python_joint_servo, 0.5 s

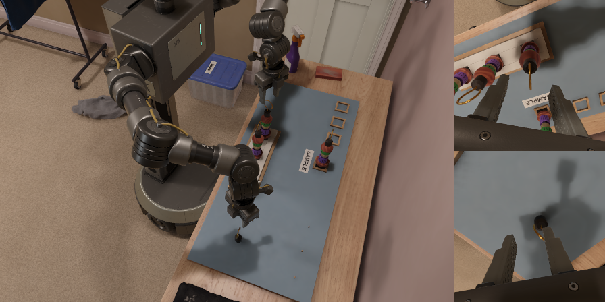R joints 110 38 -127 83 -67 19 -114, 579 -386 122, -1 1 -100, 92 -39 -1, 34. L joints 123 2 -105 101 -70 30 166, 460 11 265, 0 0 -100, 40 92 0, 51. Torso joints 748. Camera 825 -878 1236, -31 51 -81, 86 52 0
right.servo_j([1.915, 0.667, -2.223, 1.454, -1.172, 0.329, -1.983])
right.gripper.move(0.034)
left.servo_j([2.148, 0.036, -1.833, 1.757, -1.225, 0.521, 2.892])
left.gripper.move(0.051)
torso.move(0.748)

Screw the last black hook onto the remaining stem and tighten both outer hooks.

right.servo_j([1.883, 0.681, -2.232, 1.375, -1.168, 0.329, -2.094])
left.servo_j([2.147, 0.036, -1.834, 1.756, -1.224, 0.521, 2.889])
torso.move(0.749)
